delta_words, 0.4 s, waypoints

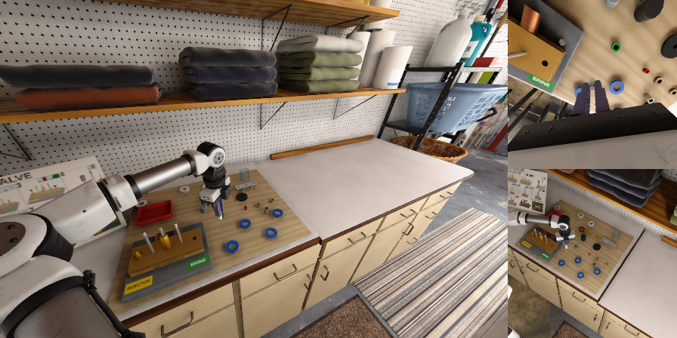R -122 436 441, 1 100 1, 35 -1 94, 10. Base. Camera 556, 0 51 86, 100 0 0

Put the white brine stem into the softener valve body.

R left 71 up 2 near 59 cw 1 close 10 B500500500
